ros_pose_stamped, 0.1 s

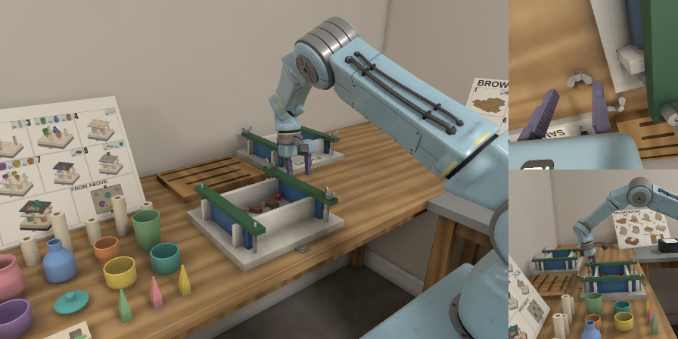R 648 -86 849, -18 3 -98, 12 99 1, 50. Camera -42 525 1251, 75 -53 -39, -58 -82 -1
pose: {position: {x: 0.6479, y: -0.0859, z: 0.8492}, orientation: {x: -0.058, y: -0.994, z: -0.008, w: 0.089}}
gripper: {position: 0.0503}

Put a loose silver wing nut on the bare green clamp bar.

pose: {position: {x: 0.6492, y: -0.0858, z: 0.8452}, orientation: {x: -0.058, y: -0.995, z: -0.008, w: 0.086}}
